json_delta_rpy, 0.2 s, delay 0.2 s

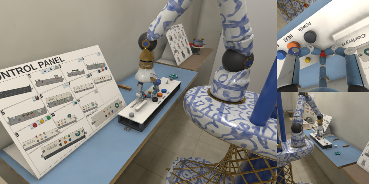R 378 189 43, 0 0 -100, 87 50 0, 11, tips 0 -14 132, 12 7 132, -12 6 132. Base. Camera 72 783 433, 44 -76 -48, -86 -51 3

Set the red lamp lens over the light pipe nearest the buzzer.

{"arm": {"grip": 0.14, "thumb": {"thumb_x": 0.0, "thumb_y": -2.8, "thumb_z": 0.1}, "index": {"index_x": 1.9, "index_y": 1.5, "index_z": 0.1}, "middle": {"middle_x": -2.4, "middle_y": 1.1, "middle_z": 0.0}}}
